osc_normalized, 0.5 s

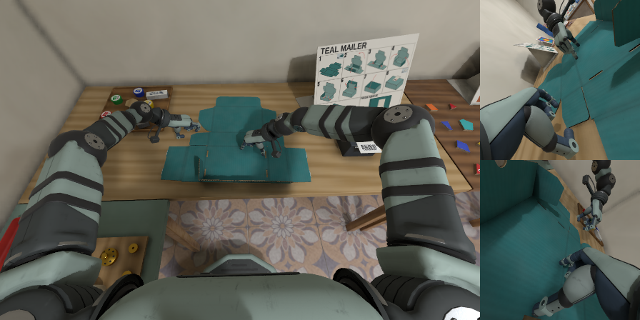R 556 -56 12, 2 1 -100, 34 94 1, 55, tips 13 -8 104, 13 81 106, 6 36 62, -9 34 55. L 629 186 26, 6 -17 -98, -34 92 -18, 29, tips 13 -11 91, 13 -67 92, 6 -37 62, -8 -34 55. Base. Head -1 58. Camera 120 -1 643, 53 -1 -85, -2 -100 0

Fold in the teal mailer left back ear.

[0.003, -0.001, -0.017, 0.000, 0.000, 0.000, -0.36, 0.000, 0.000, 0.000, 0.000, 0.016, -0.008, 0.000, 0.000, 0.000, 0.000, 0.000, 0.000, -0.002, -0.020, -0.086, 0.000, 0.000, 0.000, 0.29, 0.000, 0.000, 0.000, 0.000, 0.000, 0.000, 0.000, 0.000, 0.000, 0.000, 0.000, 0.000, 0.000, 0.000, 0.000, 0.000, 0.000]
